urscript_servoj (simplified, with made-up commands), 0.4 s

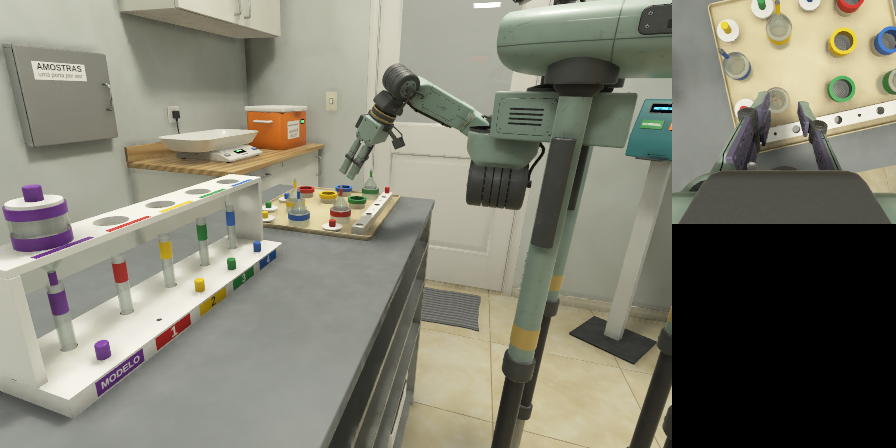R joints 76 96 -52 139 -83 95 -121, 597 -23 153, 48 5 -87, 9 -100 0, 36. Torso joints 617. Base. Camera 22 837 343, 56 -77 -32, -80 -59 2
servoj([1.3261, 1.6668, -0.9148, 2.4225, -1.4453, 1.6646, -2.1035])
rq_move(179)
set_torso([0.617])
set_base([0.000, 0.000, 0.0000])

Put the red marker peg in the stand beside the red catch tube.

servoj([1.5227, 1.5314, -0.9334, 2.3297, -1.5178, 1.6809, -2.4031])
set_base([0.000, 0.000, -0.0002])
